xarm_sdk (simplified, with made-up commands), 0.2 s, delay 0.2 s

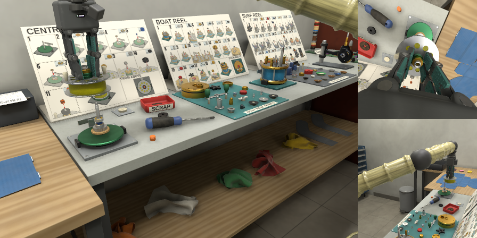R 924 -87 180, 1 0 -100, 74 67 0, 27. Base. Camera 641 521 313, 10 -91 -39, -100 -9 -3
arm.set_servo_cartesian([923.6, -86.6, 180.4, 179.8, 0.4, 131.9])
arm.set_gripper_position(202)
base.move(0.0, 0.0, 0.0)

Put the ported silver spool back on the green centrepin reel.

arm.set_servo_cartesian([897.4, -58.6, 143.8, 179.9, -0.1, 131.9])
arm.set_gripper_position(0)
